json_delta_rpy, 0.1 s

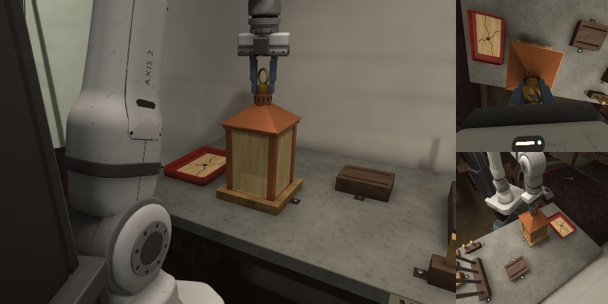R 514 -168 997, 0 0 -100, -14 -99 0, 30. Camera -267 -188 1137, 92 12 -36, 13 -99 -1

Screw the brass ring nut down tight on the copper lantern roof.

{"arm": {"grip": 0.47}}
